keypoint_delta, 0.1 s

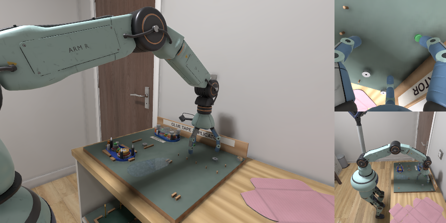R 157 313 712, -1 100 0, 71 0 70, 119, tips 0 -68 147, 59 34 147, -59 34 147. Base. Camera 357, 1 23 97, 100 -4 0

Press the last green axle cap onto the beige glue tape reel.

R497496510512500509491501485t500505500i490495500m510494500 B500500500
